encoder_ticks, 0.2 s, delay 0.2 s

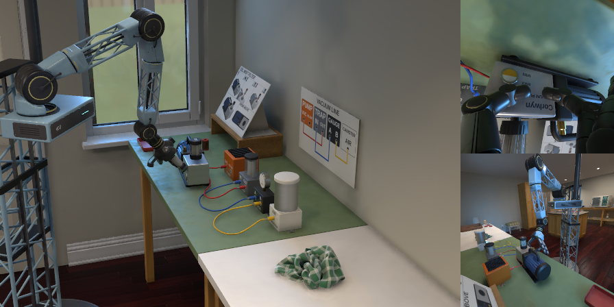R joints -48 64 7 122 4 -44 -97, 430 514 77, 37 50 -78, -79 61 2, 18, tips 0 -23 160, 30 125 157, 0 18 160, -30 125 157. Torso joints 791. Base. Camera 1468 -2113 1218, -27 89 -36, 96 29 0
1506,2773,2125,3440,2092,1544,940,18,0,-23,160,30,125,157,0,18,160,-30,125,157,791,0,0,2048

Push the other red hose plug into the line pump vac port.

1518,2775,2131,3466,2051,1529,941,27,0,-30,161,30,125,157,0,18,160,-30,124,157,791,1,0,2047
